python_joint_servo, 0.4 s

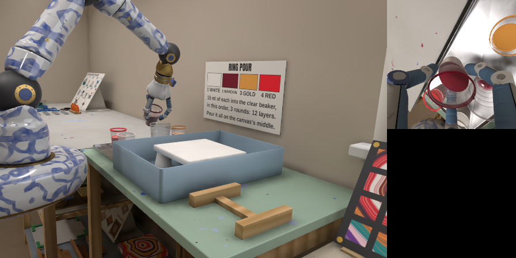R joints -16 27 -13 100 39 59 73, 518 167 129, -1 46 -89, 0 -89 -46, 45, tips 0 -32 146, 27 16 146, -24 14 146. Torso joints 467. Base. Camera 5 -863 290, 56 81 -18, 83 -56 4
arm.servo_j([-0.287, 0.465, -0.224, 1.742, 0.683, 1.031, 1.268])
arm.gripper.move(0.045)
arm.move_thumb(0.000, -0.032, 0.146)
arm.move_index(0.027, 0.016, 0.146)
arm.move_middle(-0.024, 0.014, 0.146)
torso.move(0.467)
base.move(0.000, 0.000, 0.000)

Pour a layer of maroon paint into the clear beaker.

arm.servo_j([-0.534, 0.527, -0.316, 1.636, 0.394, 1.008, 1.618])
arm.gripper.move(0.030)
arm.move_thumb(0.000, -0.023, 0.144)
arm.move_index(0.016, 0.009, 0.142)
arm.move_middle(-0.015, 0.009, 0.142)
base.move(0.000, 0.000, 0.001)
